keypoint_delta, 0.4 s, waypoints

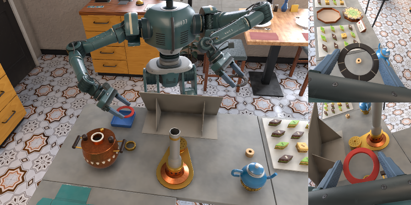R -178 751 844, 77 61 -20, -25 0 -97, 80. L 333 638 891, 65 60 -47, -58 0 -81, 85. Base. Camera 1024, -4 64 76, 100 5 0

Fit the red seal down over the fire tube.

R614412430503500467481499483 L500500500510500513491500487
